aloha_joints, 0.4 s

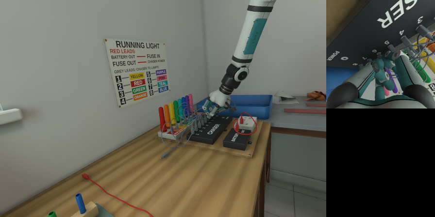R joints 33 40 115 100 17 -127, 590 -254 56, 55 0 -84, 84 -3 55, 23, tips 0 31 92, 11 0 141, 10 -6 122, 7 -15 110, -11 0 143. Torso joints 659. Base. Camera 308 489 319, 59 -77 -24, -80 -58 -13
[0.573, 0.691, 1.999, 1.747, 0.304, -2.222, 0.15, 0.000, 0.031, 0.092, 0.011, 0.000, 0.141, 0.010, -0.006, 0.122, 0.007, -0.015, 0.110, -0.011, 0.000, 0.143, 0.659, 0.000, 0.000, 0.000]

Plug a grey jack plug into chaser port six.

[0.572, 0.704, 1.997, 1.768, 0.304, -2.244, 0.15, 0.000, 0.028, 0.100, -0.002, -0.001, 0.135, 0.006, -0.009, 0.116, 0.013, -0.018, 0.100, 0.003, -0.001, 0.135, 0.659, 0.000, 0.000, 0.000]
